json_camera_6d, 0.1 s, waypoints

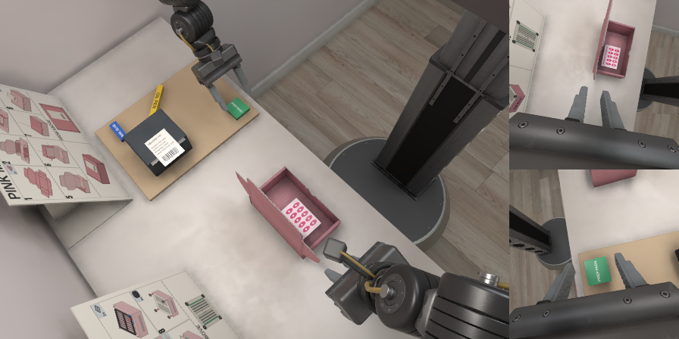R -50 -185 945, 44 71 55, -75 62 -21, 67. L 141 165 613, -21 8 98, 75 -63 21, 23. Base. Camera 864, -7 -40 -91
{"right": {"position": [-0.050, -0.185, 0.945], "rotation": [0.494, 0.319, -0.808, -0.752, 0.623, -0.214], "gripper": 0.067}, "left": {"position": [0.141, 0.165, 0.613], "rotation": [-0.626, -0.777, -0.072, 0.752, -0.625, 0.209], "gripper": 0.023}, "base": [0.000, 0.000, 0.000]}

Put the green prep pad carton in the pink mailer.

{"right": {"position": [-0.053, -0.188, 0.948], "rotation": [0.508, 0.315, -0.802, -0.739, 0.638, -0.217], "gripper": 0.067}, "left": {"position": [0.142, 0.166, 0.613], "rotation": [-0.626, -0.777, -0.073, 0.752, -0.626, 0.208], "gripper": 0.023}, "base": [0.000, 0.000, 0.001]}
